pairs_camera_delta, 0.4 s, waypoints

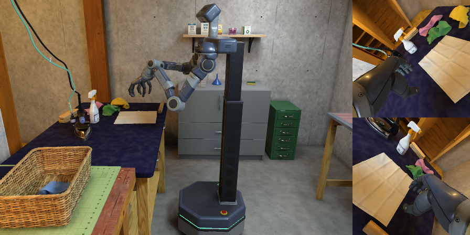R -240 -192 2114, 0 95 31, -98 6 -19, 49, tips 15 15 124, 21 79 126, 4 79 125, -13 79 122, -28 82 110. L -252 -151 1831, 0 95 32, 98 6 -17, 50, tips 15 -14 124, 21 -79 125, 4 -80 125, -12 -80 121, -28 -82 109. Base. Camera 1511, 0 -95 -32

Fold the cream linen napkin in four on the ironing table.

R: position x=+1 y=+0 z=-1 rotation rx=+0.1 ry=+0.0 rz=+0.0 grip=+1 thumb thumb_x=+0 thumb_y=+1 thumb_z=+0 index index_x=+0 index_y=+0 index_z=+0 middle middle_x=+0 middle_y=+0 middle_z=+0 ring ring_x=+0 ring_y=-1 ring_z=+0 little little_x=+0 little_y=-1 little_z=+0 | L: position x=+1 y=+0 z=-1 rotation rx=+0.1 ry=+0.0 rz=+0.0 grip=+1 thumb thumb_x=+0 thumb_y=+0 thumb_z=+0 index index_x=+0 index_y=+0 index_z=+0 ring ring_x=+0 ring_y=+0 ring_z=+0 little little_x=+0 little_y=-1 little_z=+0 | base forward=+2 left=-14 turn_left=+0.2
